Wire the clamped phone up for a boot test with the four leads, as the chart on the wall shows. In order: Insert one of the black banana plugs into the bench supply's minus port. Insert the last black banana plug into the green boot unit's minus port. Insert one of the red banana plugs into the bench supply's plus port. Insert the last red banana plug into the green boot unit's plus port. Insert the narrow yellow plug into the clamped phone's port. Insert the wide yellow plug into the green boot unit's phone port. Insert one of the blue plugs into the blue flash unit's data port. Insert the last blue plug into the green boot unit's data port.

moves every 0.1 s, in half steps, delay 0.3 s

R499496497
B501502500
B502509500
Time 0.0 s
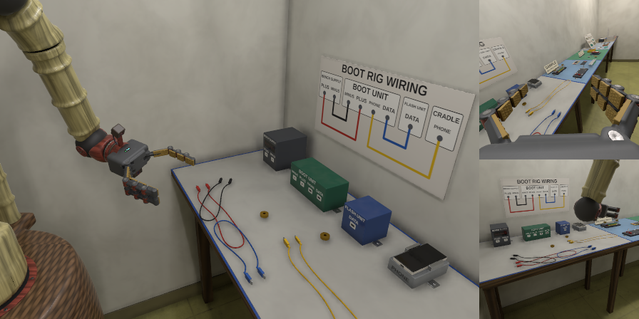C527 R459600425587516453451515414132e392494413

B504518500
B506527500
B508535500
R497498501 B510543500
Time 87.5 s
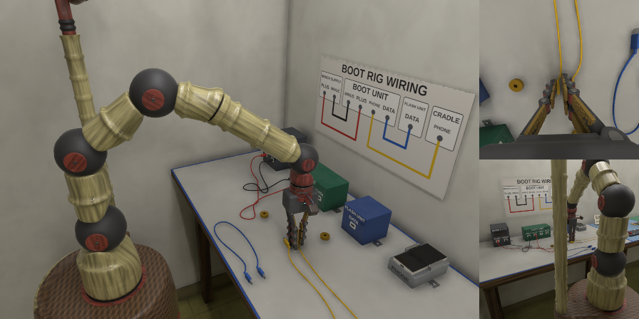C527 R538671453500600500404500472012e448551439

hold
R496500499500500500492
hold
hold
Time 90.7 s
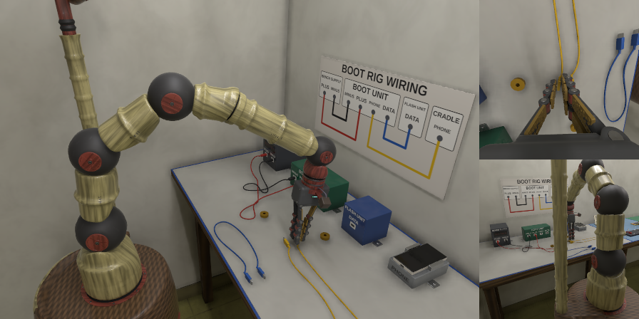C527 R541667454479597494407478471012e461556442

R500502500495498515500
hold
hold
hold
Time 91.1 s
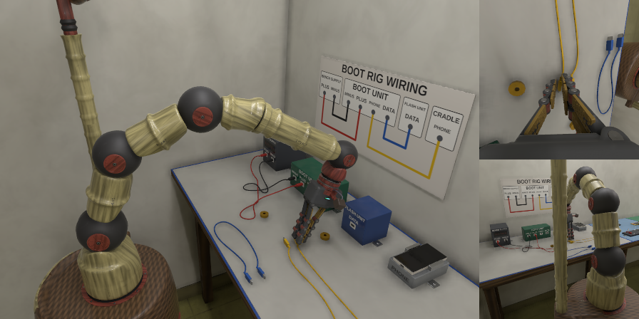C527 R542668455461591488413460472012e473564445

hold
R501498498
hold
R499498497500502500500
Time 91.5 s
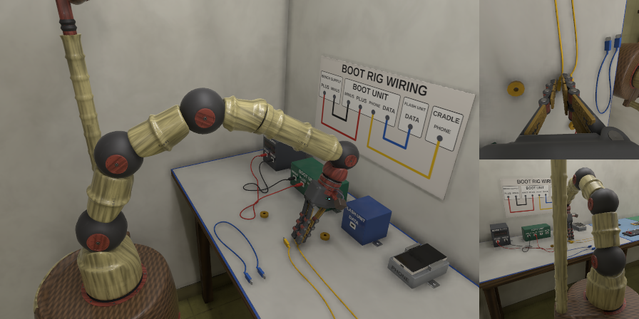C527 R542668455461591488413459472012e473564445

R497498497500508500500
R499498496500514500500
R499496496500520500500
R499498496500522500500
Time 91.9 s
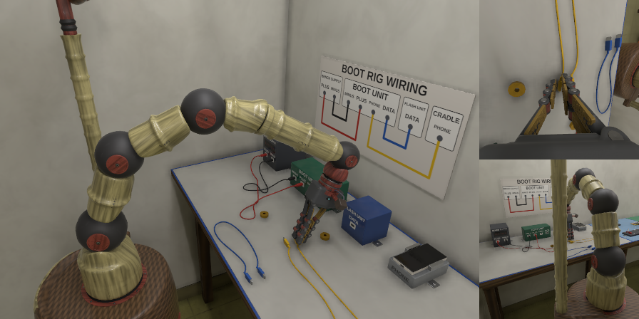C527 R542669454461591489413459473012e473564445

R498496495500518500500
R498496495500512500500
hold
R498498499
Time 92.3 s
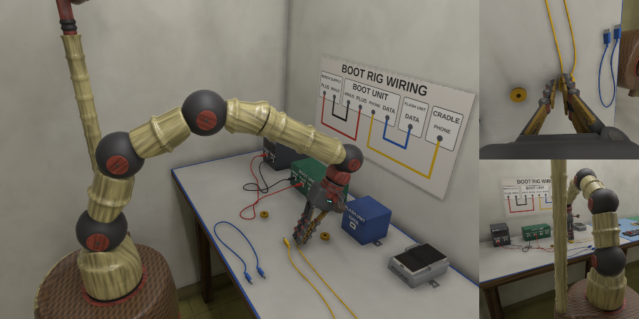C527 R542669454459591493410459485012e474564443

hold
hold
hold
R496498501
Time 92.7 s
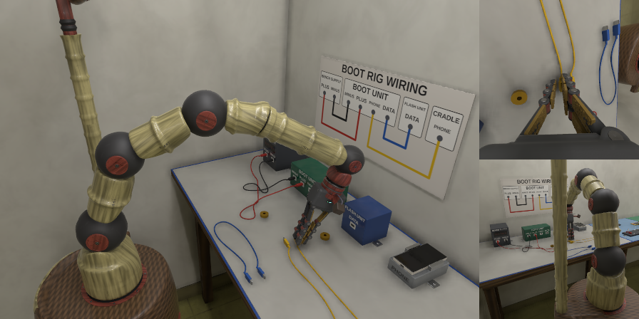C527 R542669454459591495410459488012e474565443

R496502501501502498500
R496506499
hold
hold
R495502496
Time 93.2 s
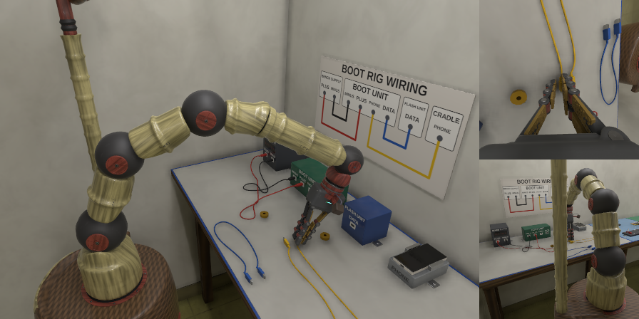C527 R542670454460591495409459489012e474564443

R492502497
R489502496
R489502496
R489504496
R491504497499500496500
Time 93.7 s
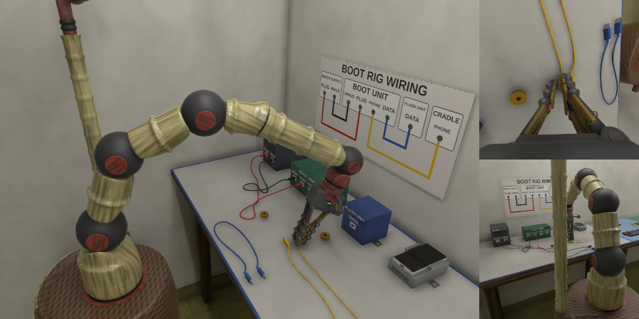C527 R541670454460591496409459489012e473564442

R489504496503500486500
R489504496503500478500
R489502496504500470500
R491502497503500467500
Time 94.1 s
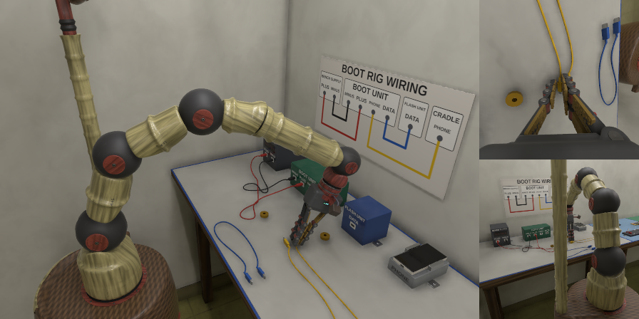C527 R540670454461592496409461489013e470562442

R489502496504500465500
R489502496504500465500
R489502496504500472500
R492502497502500482500
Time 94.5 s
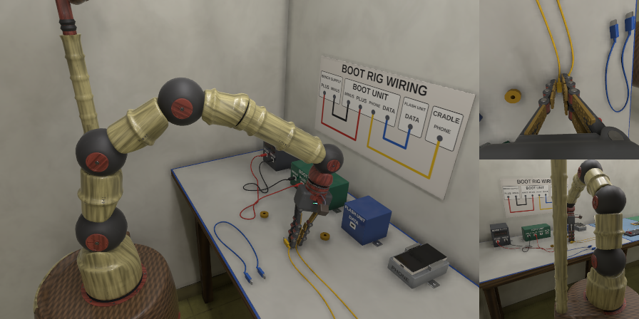C527 R538671453478598498403478488012e460556441

R496502499501500492500
hold
hold
R498500499502500501494
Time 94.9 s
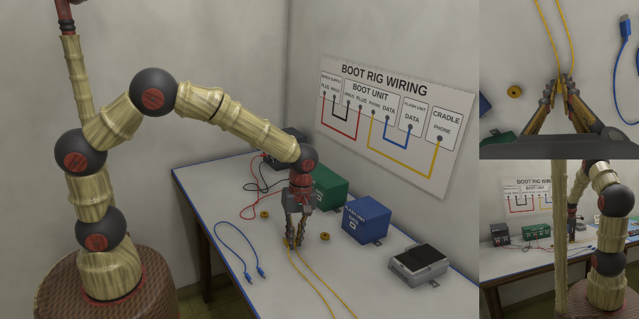C527 R536671453500600500401500487012e446550439

R498500499500500500494
R498500499500500500494
hold
hold
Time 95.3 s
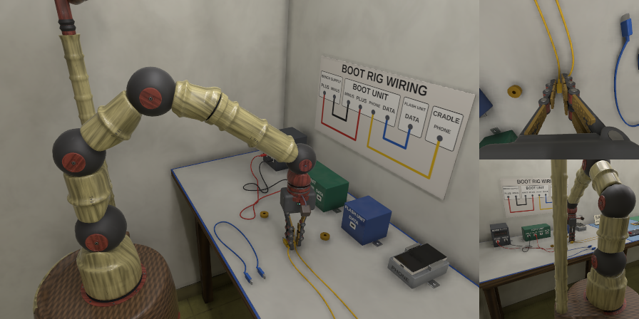C527 R536671453500600501401500487012e446550439

hold
hold
hold
hold
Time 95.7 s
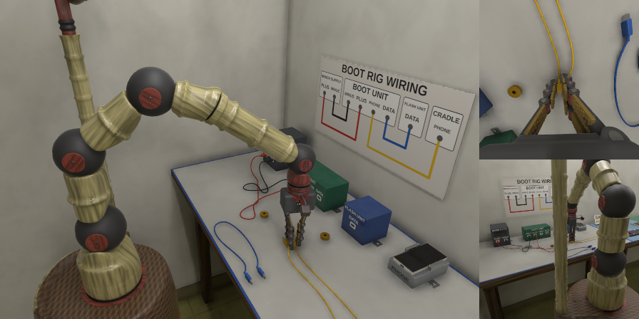C527 R536671453500600500401500487011e446550439

hold
R499492497
R501482498
R507458492
R512440483500502500500
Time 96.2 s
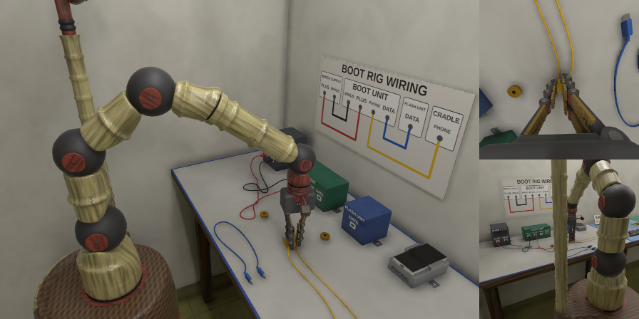C527 R536671453500600500401500487011e446550439

R525438471502512501500
R535450459502524501500
R549466449502538501500
R554482443502548501500
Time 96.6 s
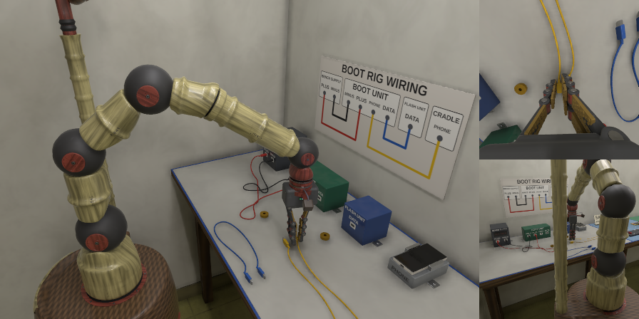C527 R538665452500600500401500488011e445548438

R557492439501554498500
R557494439501554498500
R557492439501556498500
R558492438503556499500
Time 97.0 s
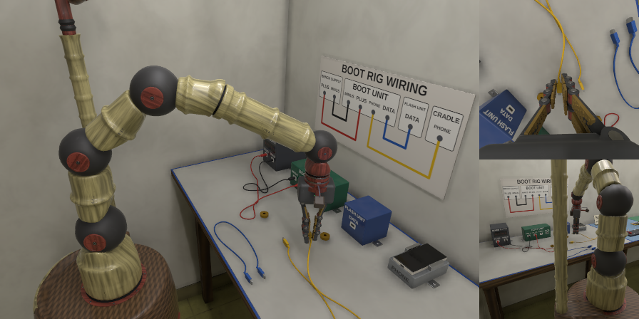C527 R549658441499600502401499517011e453550434

R561492434501556496500
R563494435501556496500
R563494435501556496500
R563494435501554498500
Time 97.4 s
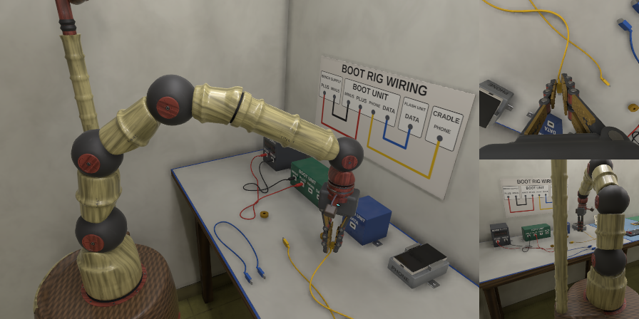C527 R560657430500600503413499550011e460553430

R562498443499550496500
R560506455499542497500
R556518479501528498500
R553524499501516498500
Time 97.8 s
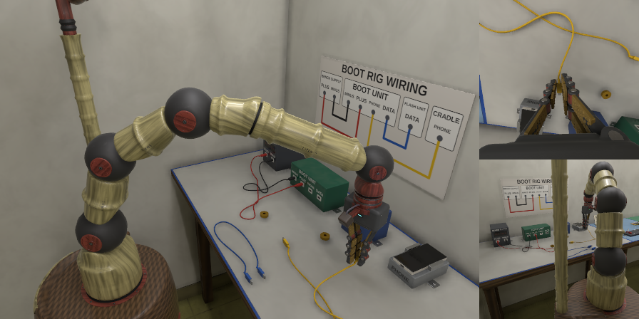C527 R575656415503600504443499582011e472561423

R546524514
R538514518
R525504513
R514500507
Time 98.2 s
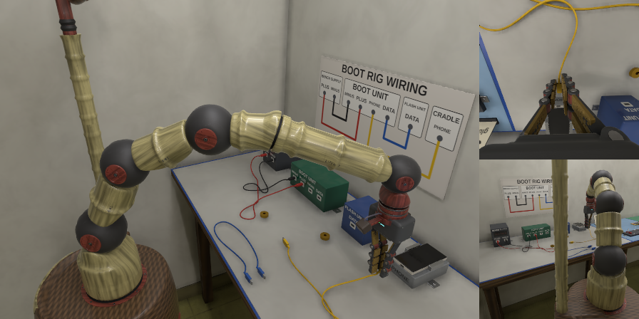C527 R587661412504600503459499591011e482569422

R505496504
hold
hold
hold
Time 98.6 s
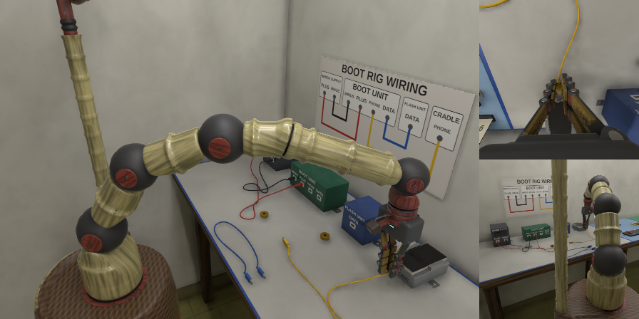C527 R592662414505600503459499591011e485572423

hold
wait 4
R502496501
R504496499
R506496500
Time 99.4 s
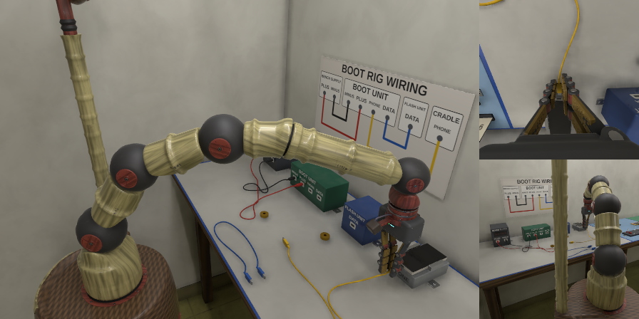C527 R592662414505600503459499591011e485572423

R506498500
hold
hold
hold
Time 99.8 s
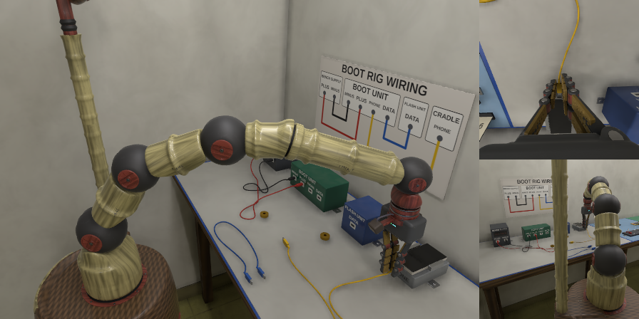C527 R593662414505600503459499591011e486573423

hold
hold
R498496499
R497494501
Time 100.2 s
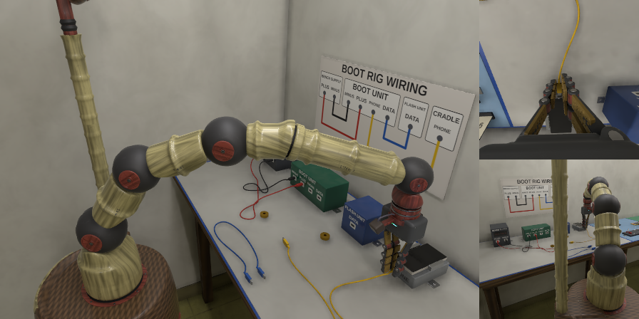C527 R594662415505600503459499591011e487574423

R499494502
R502494501
R506496502
R508498503
R509498505
R509498505
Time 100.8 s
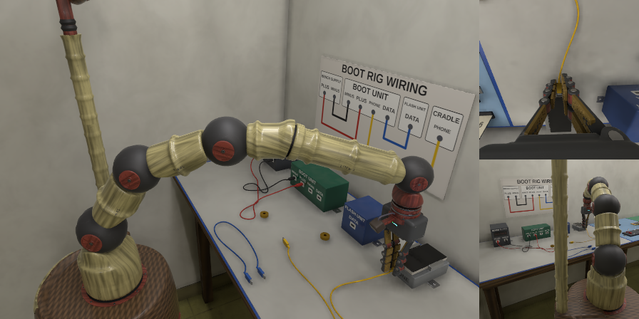C527 R594662415505600503459499591011e488574423

hold
hold
hold
R502498501
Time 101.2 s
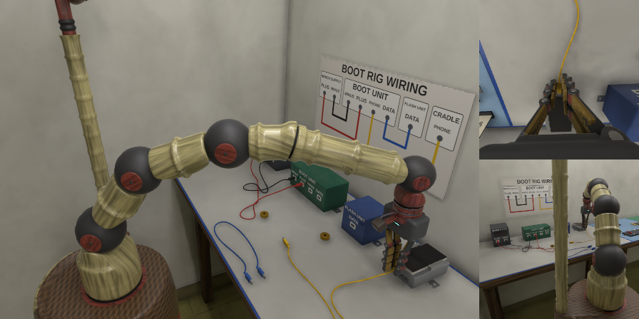C527 R595662415504600503459499591011e489576423

R498500499
R494500498
R492502497
R491502497
hold
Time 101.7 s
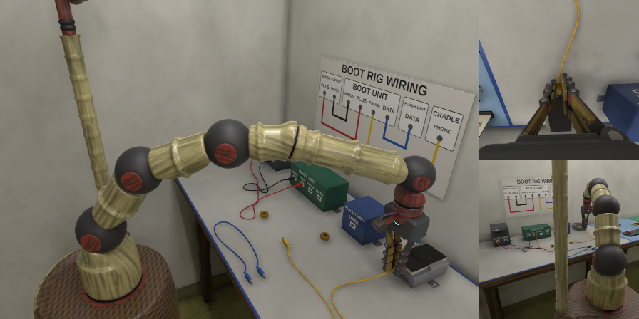C527 R595662415505600503459499591011e488575423

hold
R491502497
R489504494
R491504495
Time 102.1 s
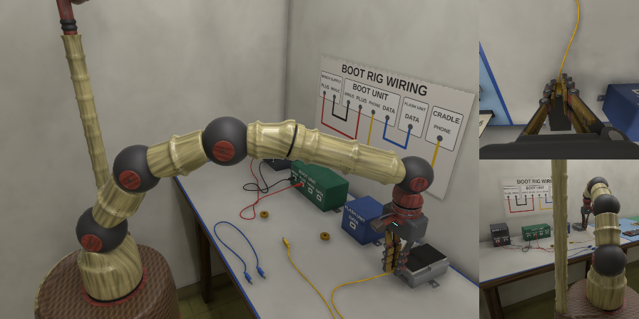C527 R595662415506600503459499591011e487574423

R493504495
R496504499
R500504500
R504504501
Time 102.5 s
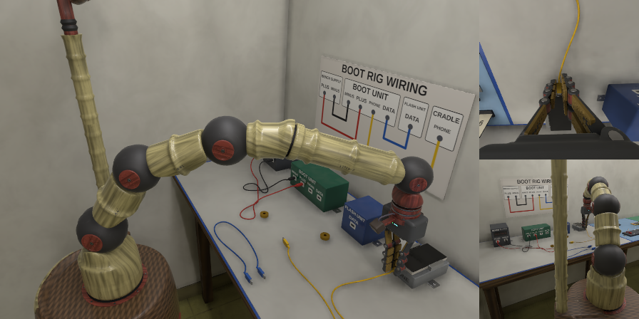C527 R595662415506600504459499591011e487574423

R506504502
Re512524502
hold
hold
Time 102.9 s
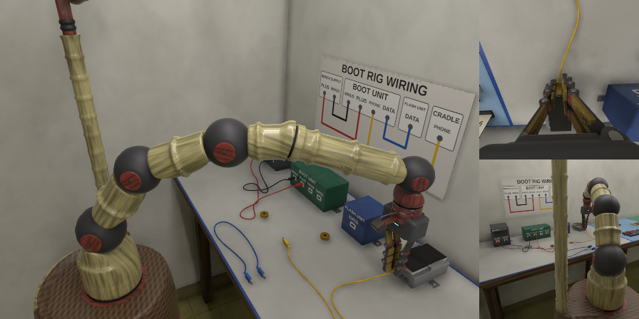C527 R595662415505600503459499591011e488575423

hold
R508500503501500496500
R509498503502500494500
R513498505
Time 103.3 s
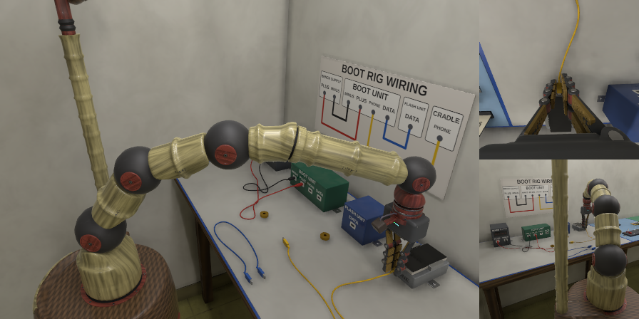C527 R595662415504600503458499591011e489576423

R517496506
hold
hold
hold
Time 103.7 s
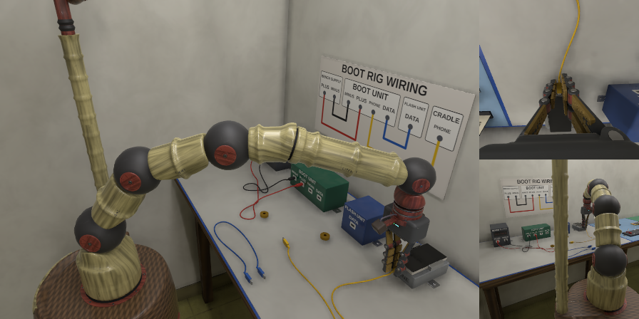C527 R596663415505600504458498591011e490577423

R509492503
R504494501499500496500
R498494499499500497500
R494494498
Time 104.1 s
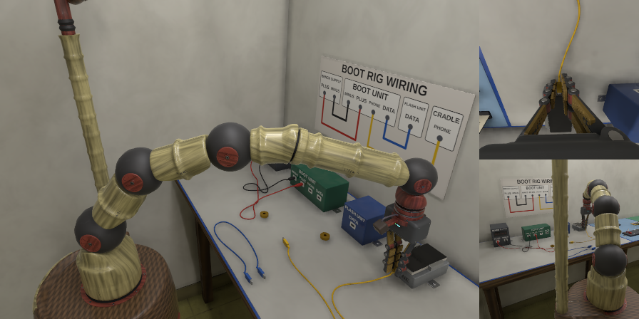C527 R596663416504600504458498591011e490577423

R492494497
hold
hold
R494498498
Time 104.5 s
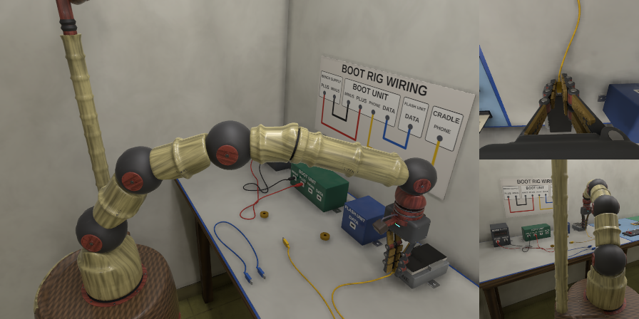C527 R596663416505600504458499591011e489576423

R494502498500500500513
hold
hold
R495502496
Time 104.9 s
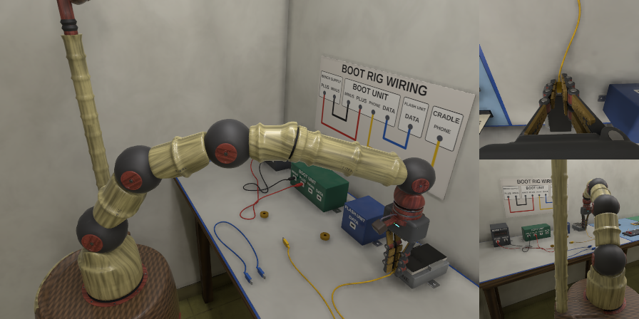C527 R596663416506600503458500591011e488575423

hold
hold
hold
R496498501499502504500
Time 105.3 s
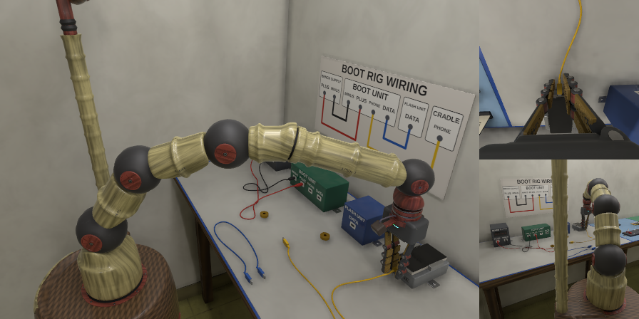C527 R596664415506600503458499591024e488576423

R494500500497502508500
R494502498495502507500
R496500499495502507500
R496498499
hold
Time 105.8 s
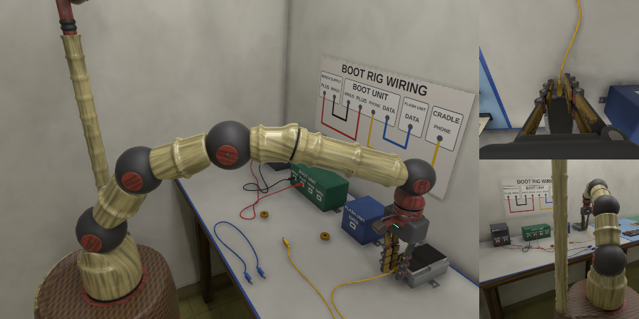C527 R595664415502600502459499591024e490577424

hold
R496496499500500500476
hold
hold
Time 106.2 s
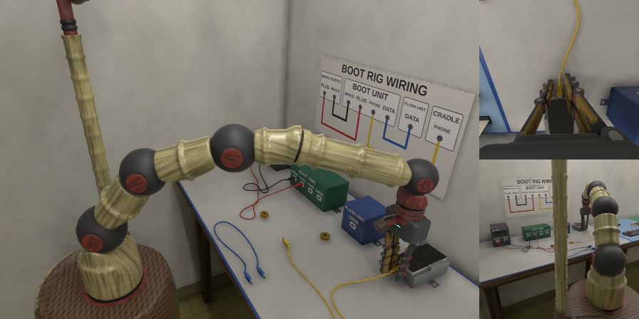C527 R595664415500600500460500592024e491578424

hold
hold
hold
hold
hold
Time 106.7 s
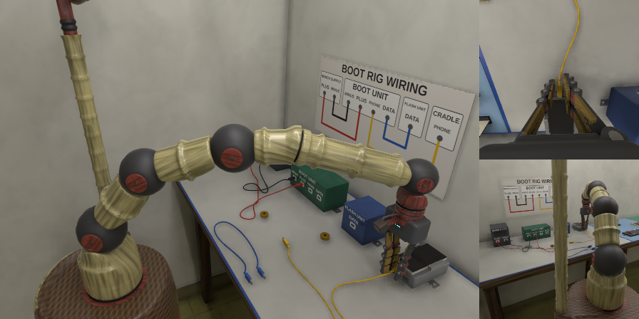C527 R595664415500600500460500592012e491578424

hold
hold
hold
hold
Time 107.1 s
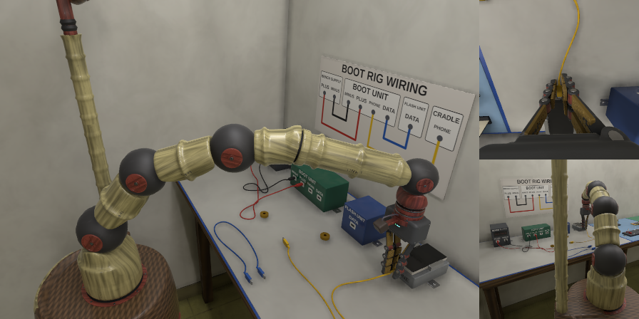C527 R595665415500600500460500592010e491578424

R502494501501500498500
R508494503501500496500
R511494504502500494500
R515494505
R517492506501500498500
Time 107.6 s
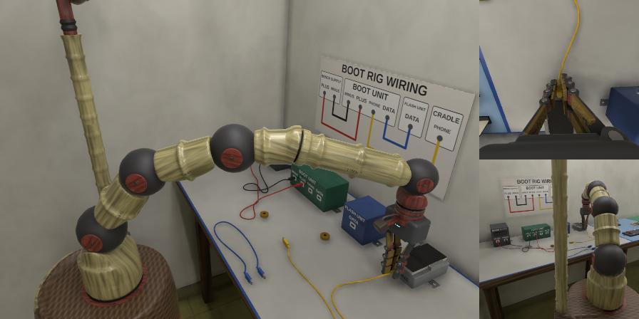C527 R595665415500600500460500591010e491579424

R515492505499500502500
hold
hold
R511494504503502491500
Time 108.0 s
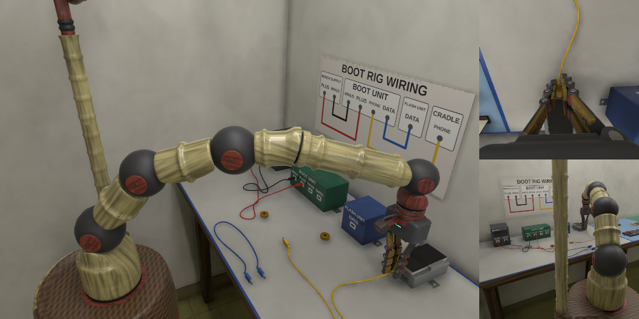C527 R595664415498600501459499591010e493581424

R509496503505502485500
hold
hold
R509492503501502498500
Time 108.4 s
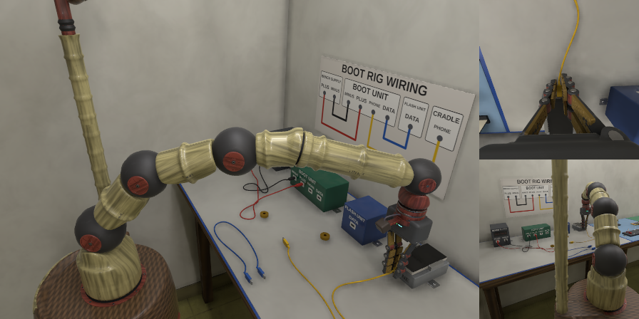C527 R596665415501600502459499591010e492579424

R509492503497502501500
hold
hold
R502496501501500498500
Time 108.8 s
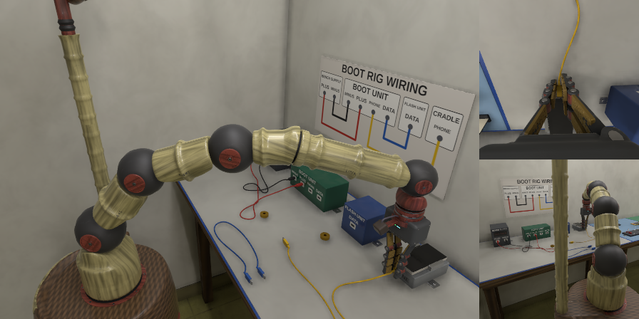C527 R596665415502600502459499591010e491579424

R495496496500500500500
R491496495
R489496496497502501500
hold
